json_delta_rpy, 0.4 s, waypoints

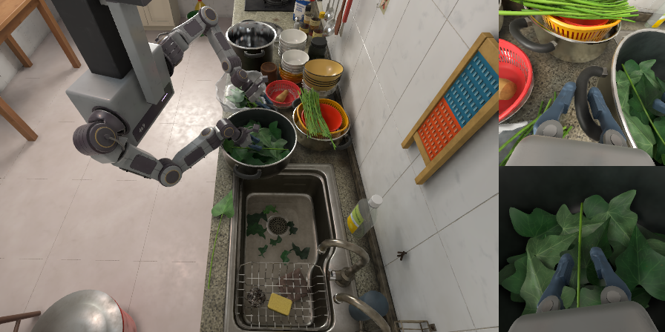R 423 137 75, 63 33 -70, 47 -88 0, 26. L 416 340 112, 81 -12 -57, -15 -99 0, 18. Base. Camera 610 -577 977, -17 54 -82, 95 30 0

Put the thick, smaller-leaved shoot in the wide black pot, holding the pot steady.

{"right": {"position": {"x": -13.7, "y": -20.4, "z": 73.5}, "rotation": {"roll": 1.3, "pitch": -2.8, "yaw": 0.0}, "grip": 0.91}, "left": {"position": {"x": -0.4, "y": -0.6, "z": 0.0}, "rotation": {"roll": 0.0, "pitch": 0.0, "yaw": -0.7}, "grip": 0.12}, "base": {"forward": 0.2, "left": 0.0, "turn_left": 0.0}}
